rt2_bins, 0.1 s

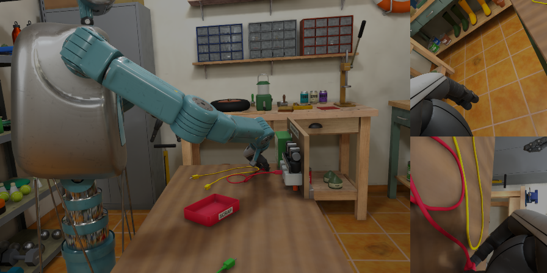R 616 -91 21, 61 18 -77, -28 96 0, 1, tips 16 34 124, 16 57 126, 7 44 69. L 341 284 86, -11 0 -99, -99 0 11, 96, tips 15 12 123, 21 -106 124, 4 -106 125. Base. Camera 95 -1102 371, 29 94 -20, 95 -30 -6

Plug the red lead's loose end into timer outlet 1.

0 128 128 136 128 128 128 255 128 128 128 128 128 128 128 128 128 128 128 128 128 128 128 0 128 128 128 128 128 128 128 128 128 128 128 128
